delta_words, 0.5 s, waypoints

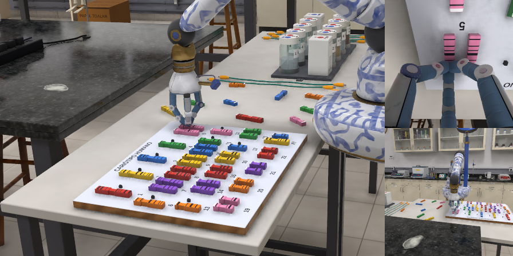R -47 612 1665, 0 100 1, -80 1 -60, 0, tips 0 -7 143, 5 3 143, -6 3 143. Base. Camera 1506, -2 35 93, 100 5 0

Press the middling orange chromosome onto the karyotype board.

R left 2 up 26 near 1 tipaway 0 open 40t500478504i519511503m481511503 B500500500
